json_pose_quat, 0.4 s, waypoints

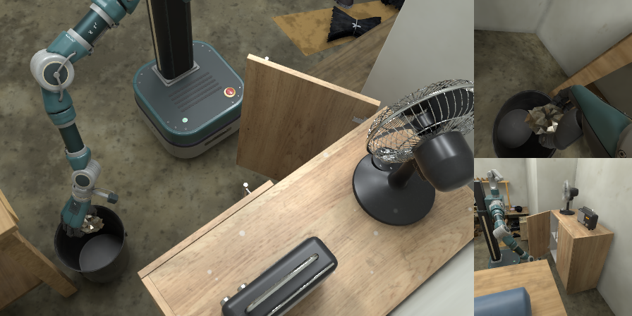R 340 -636 407, -3 5 -100, 38 -92 -6, 56, tips 16 6 124, 21 78 125, 4 78 125, -13 75 122, -28 74 109. Camera 1000 -625 1973, -32 30 -90, 61 79 5
{"arm": {"position": [0.340, -0.636, 0.407], "rotation": [0.028, -0.980, -0.196, 0.008], "gripper": 0.056, "thumb": [0.016, 0.006, 0.124], "index": [0.021, 0.078, 0.125], "middle": [0.004, 0.078, 0.125], "ring": [-0.013, 0.075, 0.122], "little": [-0.028, 0.074, 0.109]}}

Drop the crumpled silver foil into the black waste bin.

{"arm": {"position": [0.335, -0.642, 0.353], "rotation": [0.031, -0.985, -0.166, 0.017], "gripper": 0.041, "thumb": [0.017, 0.014, 0.124], "index": [0.021, 0.073, 0.125], "middle": [0.004, 0.075, 0.125], "ring": [-0.012, 0.074, 0.122]}}
